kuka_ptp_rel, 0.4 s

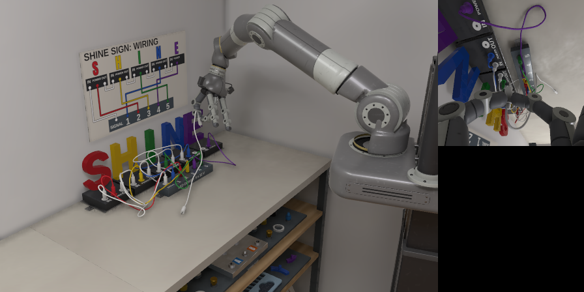R joints 11 59 -43 69 35 92 125, 688 -292 195, 22 34 -91, -82 57 1, 4, tips 0 -18 159, 30 126 156, 0 9 161, -30 127 154. Torso joints 876. Base. Camera 57 1248 804, 31 -86 -40, -94 -34 -1

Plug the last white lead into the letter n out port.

PTP_REL {A1 8.70, A2 11.30, A3 4.50, A4 -9.27, A5 14.21, A6 -4.53, A7 2.82}
GRIP(0.0)
